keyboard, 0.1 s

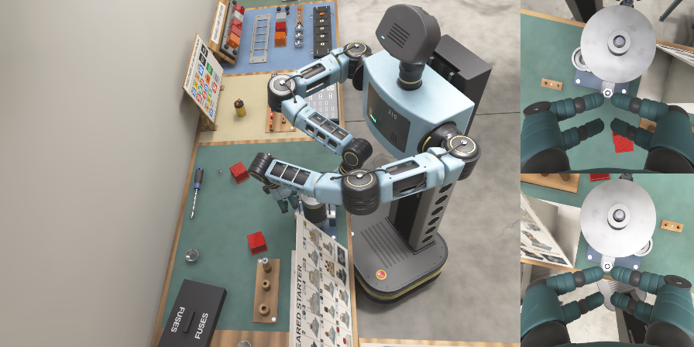R 62 1165 733, -31 95 -4, -14 0 99, 7, tips 19 -11 109, 19 12 109, -19 11 109, -19 -12 109. L -77 1165 736, 31 95 5, 14 1 -99, 7, tips 19 12 109, 19 -11 109, -19 -11 109, -19 12 109. Base. Camera 2124, -13 80 59, 99 16 0

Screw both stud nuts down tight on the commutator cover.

R> a1 w2 q6 x2 thumb 0 2 0 index 0 -3 0 middle 0 -2 0 ring 0 2 0 L> d1 s2 q6 x2 thumb 0 -2 -1 index 0 2 0 middle 0 2 0 ring 0 -2 1
